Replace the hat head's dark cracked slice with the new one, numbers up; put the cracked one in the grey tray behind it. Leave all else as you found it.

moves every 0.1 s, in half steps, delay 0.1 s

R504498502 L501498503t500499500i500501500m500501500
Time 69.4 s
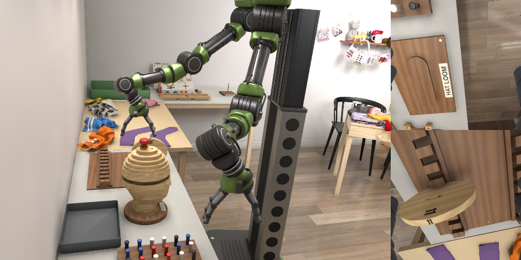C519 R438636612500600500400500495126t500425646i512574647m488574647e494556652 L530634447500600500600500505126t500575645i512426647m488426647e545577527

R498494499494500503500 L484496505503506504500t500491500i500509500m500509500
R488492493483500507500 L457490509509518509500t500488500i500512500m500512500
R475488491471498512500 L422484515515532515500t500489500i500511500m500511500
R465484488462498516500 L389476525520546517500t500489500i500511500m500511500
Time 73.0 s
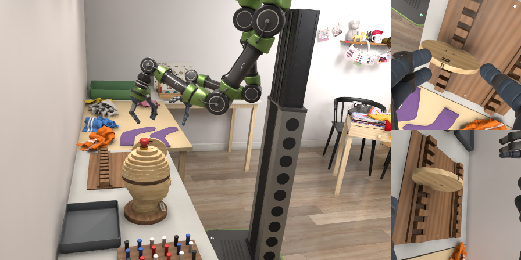C519 R484623667461542418459412474126t500425646i512574647m488574647e581593684 L450617616519598504411519458052t500535645i512466646m488466646e531588593

R535516550502474517500 L592488621499550515500
R531518553501472519500 L597486615501552516500
R525520559500470521500 L605484610502552517500
R523520564501468523500 L609482606505554516500
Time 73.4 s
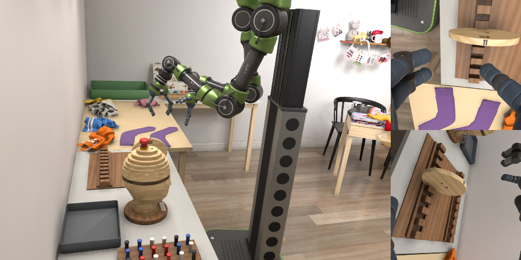C519 R489626676470540413472409468126t500425646i512574647m488574647e579593681 L464615635510599499402510484052t500535645i512466646m488466646e540591595

R518518564499470522500 L601482587504550514500
R513514557500476521500 L584484567505540512500
R509510539500484513500 L557488542505526507500
R504504518 L530494520503514504500
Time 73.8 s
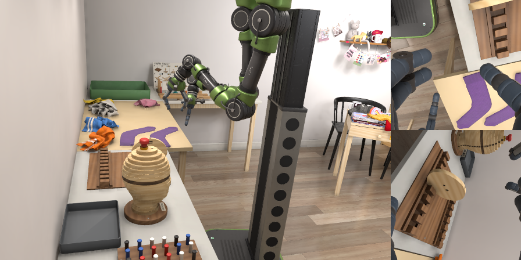C519 R492629687480536409490407466126t500425646i512574647m488574647e573595681 L480612650501600499401501513052t500535645i512466646m488466646e551593594

R502500505
hold
hold
hold
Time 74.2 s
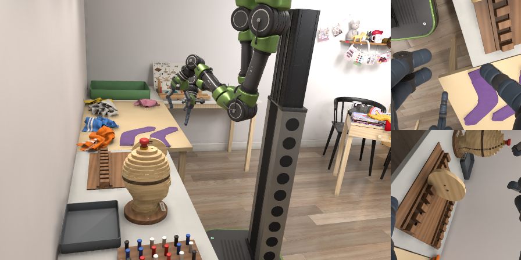C519 R492630688481535408493406465126t500425646i512574647m488574647e571595682 L482611652500600500401500517052t500535645i512466646m488466646e553594593

hold
R504498497
R505498496 L504498497
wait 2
L504498497
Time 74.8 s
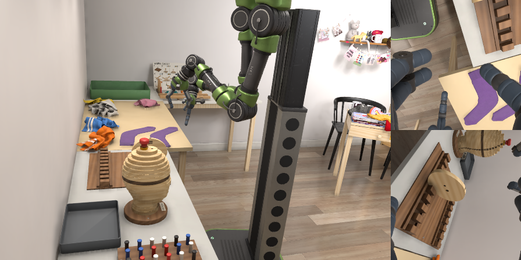C519 R492629688481535408492406465126t500425646i512574647m488574647e571595682 L482611652500600500401500517052t500535645i512466646m488466646e553594593

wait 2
R503496499
R503486499e499488502 L501488498e500488500
R501470498e499472502 L501470498e500472500
R501454498e499456502 L503452499e499456502
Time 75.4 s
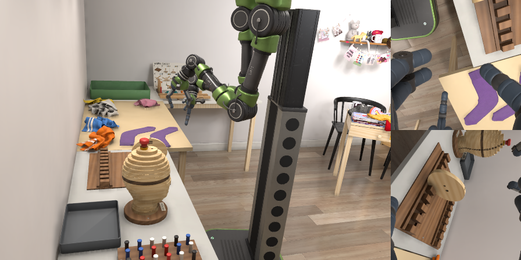C519 R492629688481535408492406465126t500425646i512574647m488574647e571594682 L483611652500600500401500517052t500535645i512466646m488466646e553593593

R501444498e499450502 L504444497e499450502
R503444499e500450500 L504446497e500448500
R503454499e500450500 L501456498e501452498
R504474497e500466500 L501472498e501468498
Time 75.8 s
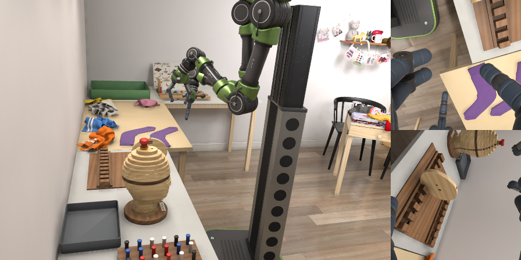C519 R492620688481535408492406465126t500425646i512574647m488574647e571586682 L483602652500600500401500517052t500535645i512466646m488466646e553585593

hold
hold
hold
L503498499
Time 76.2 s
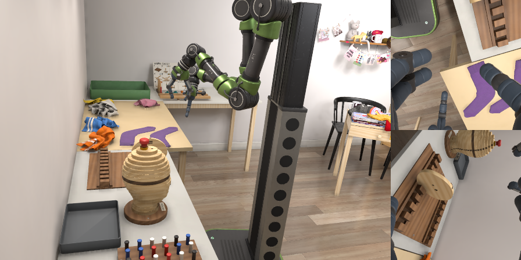C519 R492617688481535408492406465126t500425646i512574647m488574647e571582682 L482599652500600500401500517052t500535645i512466646m488466646e553581593

hold
R503498499
B501503500
B503510501
B505519502
B508527503
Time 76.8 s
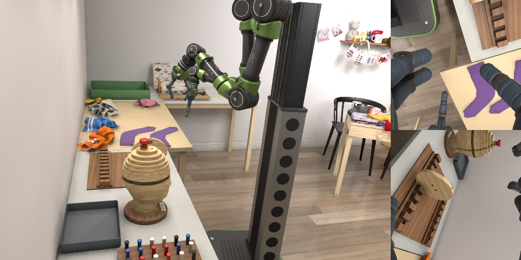C519 R492617687481535408493406466126t500425646i512574647m488574647e571582680 L482598651500600500401500517052t500535645i512466646m488466646e553581591

B510535503
B512542504
R500498496 B513549505
B515554506
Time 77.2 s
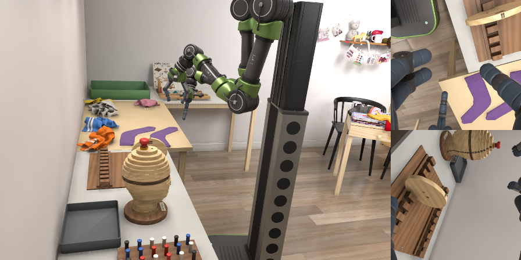C519 R488617670482535408493406465126t500425646i512574647m488574647e567582665 L479598634500600500401500516052t500535645i512466646m488466646e550581576

B516558506
B517561506
B518564506
B518566506
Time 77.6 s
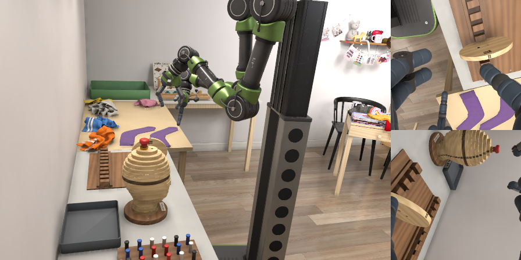C519 R482617643484535408493406465126t500425646i512574647m488574647e561582639 L473599607500600500401500514052t500535645i512466646m488466646e546581550

B518567507
B518567507
B518565506
B517562506
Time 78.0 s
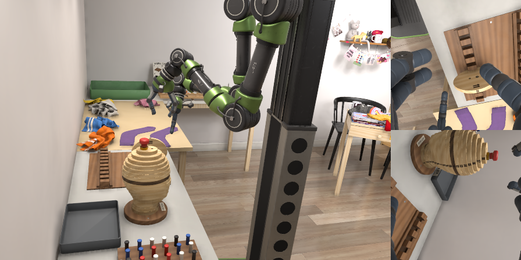C519 R474617607486535408494407465126t500425646i512574647m488574647e553582602 L467598570500600500401500512052t500535645i512466646m488466646e540581512

B516558506
B515553505
B513547505
B512541504
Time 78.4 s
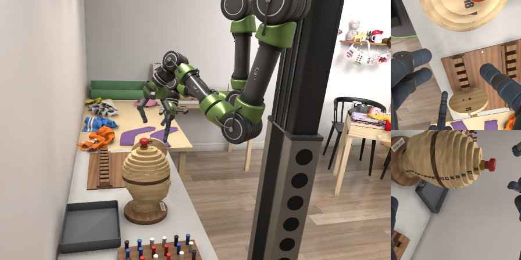C519 R470617582487536407495407465126t500425646i512574647m488574647e549582582 L463598546500600500401500510052t500535645i512466646m488466646e537581492

B510534504
B507526503
B505518502
B503510501
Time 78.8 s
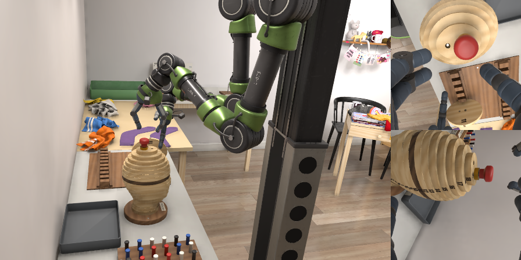C519 R467617565488536407495407465126t500425646i512574647m488574647e546582566 L460598528500600500400500509052t500535645i512466646m488466646e535581476

hold
hold
hold
hold
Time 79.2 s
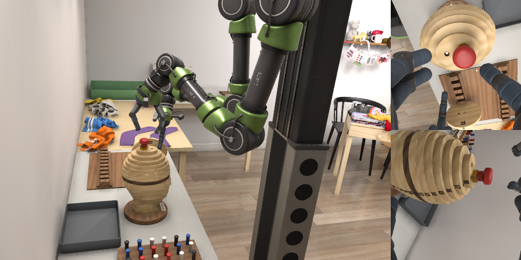C519 R466617563488536407495407465126t500425646i512574647m488574647e546582563 L460598526500600500400500509052t500535645i512466646m488466646e535581473

hold
hold
L499504497500510500500
L496512503500520500500
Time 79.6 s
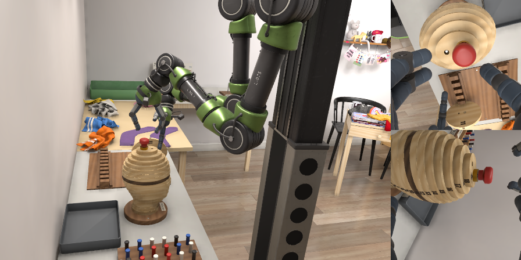C519 R466617563489535407495406465126t500425646i512574647m488574647e546582564 L460598526500600500400500509052t500535645i512466646m488466646e535581473

L492518507500528500500
L489522508500532500500
L488528505502534501500
L489534503502532501500
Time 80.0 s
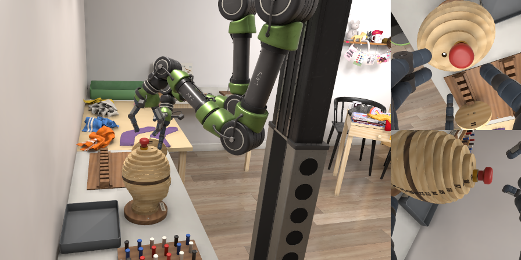C519 R466617563488535407495406465126t500425646i512574647m488574647e546582563 L458601527501600500403501523052t500535645i512466646m488466646e535581473

L495544502502522501500
L499548502
L503536499500504500500
L503518499
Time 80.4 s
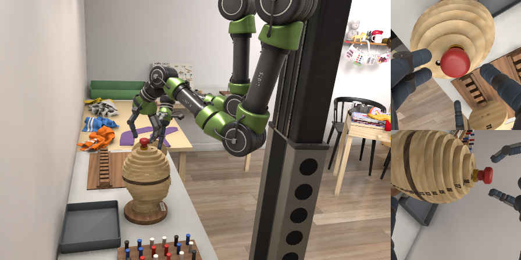C519 R466617563488535407495406465126t500425646i512574647m488574647e546582563 L456609528500600500407500538052t500535645i512466646m488466646e536582471

hold
hold
hold
Lt500496500i500504500m500504500
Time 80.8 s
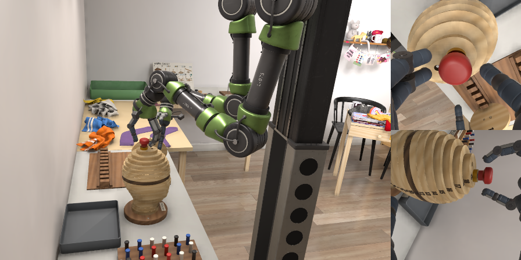C519 R466617563488535407495406465126t500425646i512574647m488574647e546582563 L456611528501600500408501538052t500535645i512466646m488466646e537582470

Lt500488500i500512500m500512500
hold
Lt500489500i500512500m500512500
Lt500498500i500502500m500502500
Lt500491497i500506498m500506498
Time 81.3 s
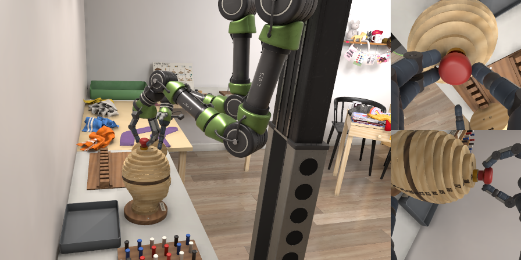C519 R466617563488535407495406465126t500425646i512574647m488574647e546582563 L456611528500600500408500538029t500524645i512478647m488478647e537582470

Lt500481492i500513495m500514495
Lt500474488i500519492m500519492
L504498497502494501500t500476489i500518493m500518493
L504498497500458500500t500475489i500519493m500520493
L504498497500418500500t500476490
L504498497499388502500i500518494
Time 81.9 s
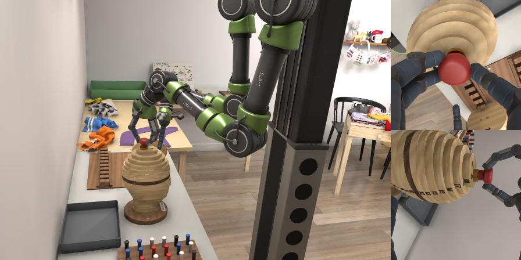C519 R466617563489535407495406465126t500425646i512574647m488574647e546582563 L456611528501600500405501531025t500521644i512480645m488479646e537582471

L502498496499376502500
L502498496499372502500
L501498498499380502500
L501498498499418502500
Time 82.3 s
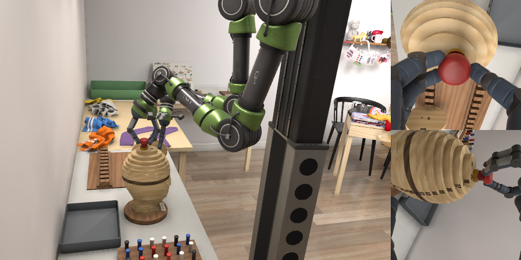C519 R466617563488535407495406465126t500425646i512574647m488574647e546582563 L456611528501600501408501462024t500521644i512480646m488479646e532580477

L501498498499458502500
hold
hold
hold
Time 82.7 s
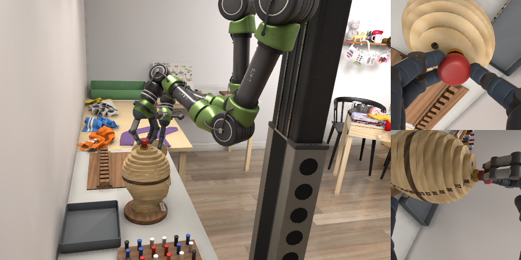C519 R466617563488535407495406465126t500425646i512574647m488574647e546582563 L456611528500600500428500431024t500521644i512480646m488479646e529578481

Lt500482493i500514495m500516495
Lt500494499i500505499m500506499
Lt500501500i500499500m500499500
Lt500502500i500498500m500498500
Lt500503500i500497500m500497500
Lt500504500i500496500m500496500
Lt500506501i500493500m500494500
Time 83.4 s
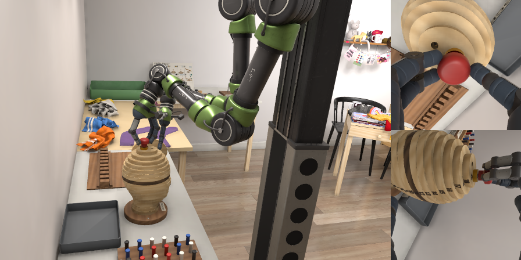C519 R466617563488535407495406465126t500425646i512574647m488574647e546582563 L456611528500600500428500431030t500524644i512477646m488476646e528578481

Li500493500
Lt500504501i500496500m500497500
hold
L504500500500504500500
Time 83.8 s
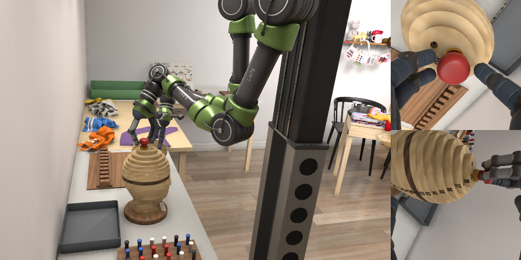C519 R466617563489535407495406465126t500425646i512574647m488574647e546582563 L456611528500600500428500431042t500530645i512470646m488470646e528578481

L512502504500516500500
L520504506500528500500t500501500
L535502494500538500500
L547500480500542500500
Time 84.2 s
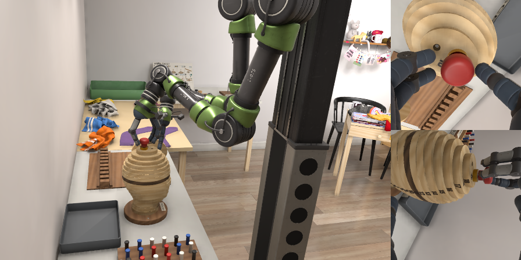C519 R466617563489535407495406465126t500425646i512574647m488574647e546582563 L458612529500600500421500439043t500531645i512470646m488470646e531579479

L557500483500542500500
L558500497500542500500t500496500
L548500521500542500500
L531500539501540498500t500494499
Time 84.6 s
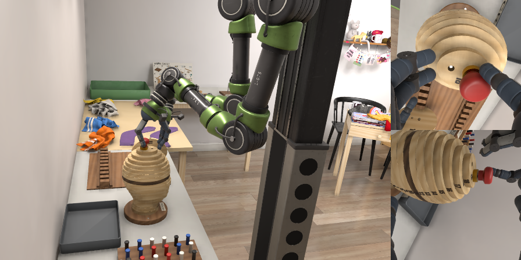C519 R466617563489536407495407465126t500425646i512574647m488574647e546582563 L467612526500600499408499461047t500535646i512470646m488470646e539582472

L501500553503532499500t500494499
L473500551t500498500
L448500534500510500500t500503501
L440502507t500507502
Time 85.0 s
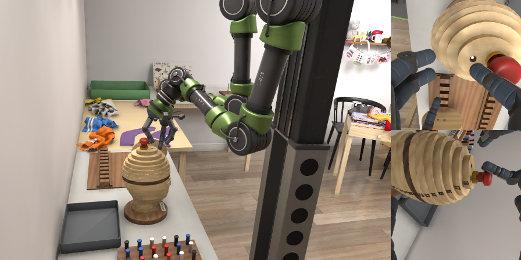C519 R467616563488536407496407465126t500425646i512574647m488574647e546582563 L469611533499600500403499477035t500523644i512470646m488470646e538581474

L449502473t500510502
L468502445t500511502
L498502431t500512502
L528502434t500506501
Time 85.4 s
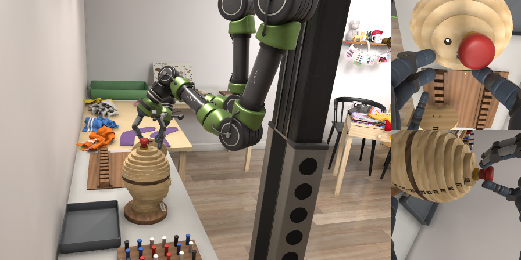C519 R466617564488535407495406465126t500425646i512574647m488574647e546582564 L459611533499600500402499479042t500530645i512470646m488470646e534581476

L552498462
L559498495t500498500
L550500529t500497500
L530500550t500495499
